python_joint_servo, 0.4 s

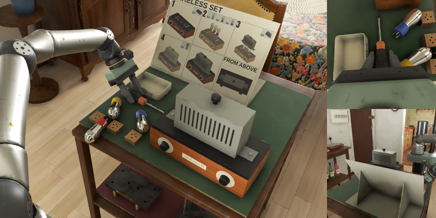R joints 131 -75 125 61 19 74 -77, 649 152 31, -2 -60 -80, -100 3 0, 43. Torso joints 495. Camera -85 -407 794, 64 38 -67, 54 -84 3
arm.servo_j([2.294, -1.312, 2.189, 1.057, 0.333, 1.286, -1.338])
arm.gripper.move(0.043)
torso.move(0.495)

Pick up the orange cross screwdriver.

arm.servo_j([2.344, -1.459, 2.299, 0.773, -0.037, 1.546, -1.128])
